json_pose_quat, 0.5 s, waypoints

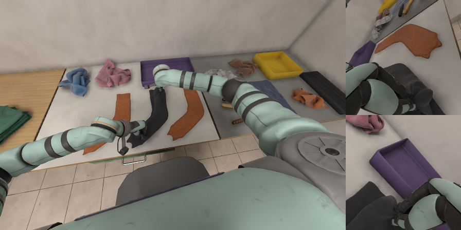R 586 -81 883, 0 0 -100, 100 -8 0, 0, tips 12 32 104, 18 41 105, 4 39 104. L 333 56 884, 0 0 -100, -53 85 0, 0, tips 13 -31 105, 18 -41 105, 4 -38 104. Base. Head -15 55. Camera 105 -18 1397, 48 -15 -86, -26 -97 2
{"right": {"position": [0.586, -0.081, 0.883], "rotation": [0.001, -0.736, -0.677, 0.001], "gripper": 0.000, "thumb": [0.012, 0.032, 0.104], "index": [0.018, 0.041, 0.105], "middle": [0.004, 0.039, 0.104]}, "left": {"position": [0.333, 0.056, 0.884], "rotation": [0.002, 0.274, -0.962, 0.000], "gripper": 0.000, "thumb": [0.013, -0.031, 0.105], "index": [0.018, -0.041, 0.105], "middle": [0.004, -0.038, 0.104]}, "base": [0.000, 0.000, 0.000], "head": [-0.263, 0.959]}

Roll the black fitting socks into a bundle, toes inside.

{"right": {"position": [0.595, -0.066, 0.852], "rotation": [0.000, -0.736, -0.677, 0.000], "thumb": [0.019, 0.072, 0.079], "index": [0.013, 0.013, 0.087], "middle": [0.005, 0.028, 0.096]}, "left": {"position": [0.342, 0.072, 0.852], "rotation": [0.001, 0.274, -0.962, -0.001], "thumb": [0.019, -0.072, 0.078], "index": [0.014, -0.014, 0.088], "middle": [0.005, -0.026, 0.096]}}
